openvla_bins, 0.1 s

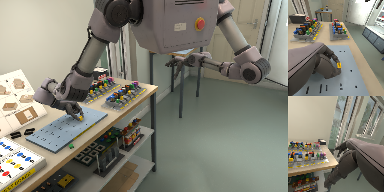R 167 -152 1315, -53 66 53, -32 -74 59, 96, tips 15 -12 123, 26 105 124, 5 106 125, -16 106 122, -40 102 103. L -356 116 1189, 57 82 12, -31 35 -88, 5, tips 15 -32 124, 22 -59 125, 5 -45 63, -12 -43 56, -28 -40 51. Base. Camera 655, -3 -90 -44

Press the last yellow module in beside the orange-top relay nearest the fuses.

128 128 128 128 128 128 255 128 128 128 128 128 128 128 128 128 128 128 128 128 128 128 128 128 129 130 128 128 0 128 128 128 128 128 128 128 128 128 128 128 128 128 128 128 128 128 128
